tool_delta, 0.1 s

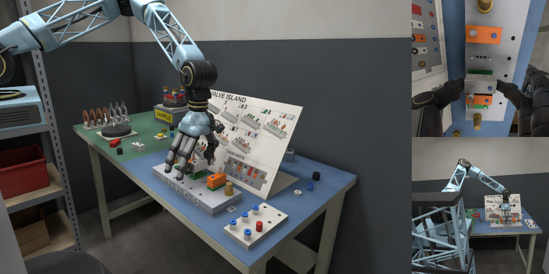R -26 361 743, -2 100 -1, -75 -2 -66, 51, tips 0 -38 175, 30 95 177, 0 35 178, -30 96 176. Base. Camera 443, 0 35 94, 100 0 0

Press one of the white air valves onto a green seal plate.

R499500502500501500485t500533489i500500500m500452479r500500500 B500500500
